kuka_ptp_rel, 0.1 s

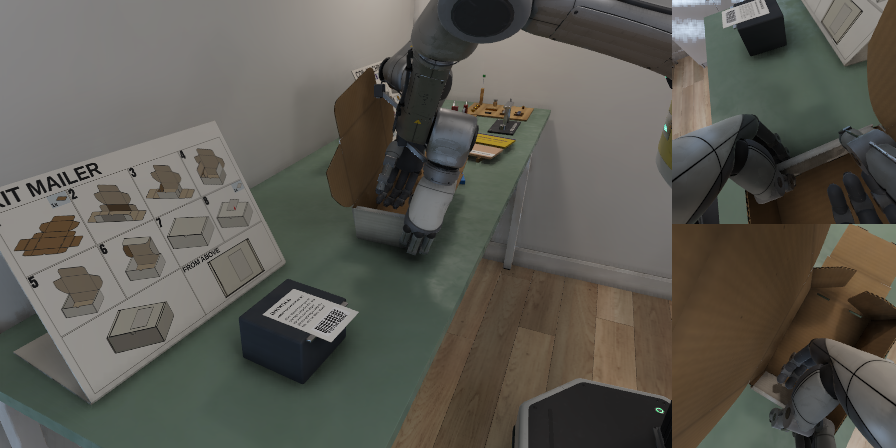R joints 107 29 -115 85 -70 44 -12, 627 75 890, 25 70 -67, -2 -69 -73, 37, tips 14 24 134, 25 77 136, 7 78 135, -12 81 131. L joints 104 41 -122 104 -93 48 -2, 558 101 814, 21 -51 -83, -3 -85 52, 7, tips 16 -37 134, 24 -60 134, 6 -62 133, -11 -63 132. Torso joints 659. Base. Camera 405 978 1282, 30 -84 -45, -94 -33 0

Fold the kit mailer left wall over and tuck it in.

R: PTP_REL {A1 -0.78, A2 0.40, A3 0.26, A4 -0.36, A5 0.51, A6 0.37, A7 -1.42}
R: GRIP(44.2)
R: SET_thumb({thumb_x -1.1, thumb_y -3.7, thumb_z 0.0})
R: SET_index({index_x 0.0, index_y 4.1, index_z 0.3})
R: SET_middle({middle_x 0.2, middle_y 3.1, middle_z 0.0})
R: SET_ring({ring_x -0.9, ring_y 3.7, ring_z 0.1})
L: GRIP(0.0)
